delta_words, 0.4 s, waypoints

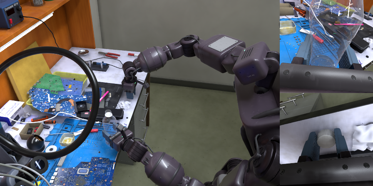R -61 867 1131, 2 100 1, -27 1 -96, 32. L -144 804 783, -72 -1 69, 69 0 72, 52. Camera 883, -1 60 80, 100 1 0

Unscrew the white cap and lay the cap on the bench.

R down 2 close 32 L tipaway 0 close 6
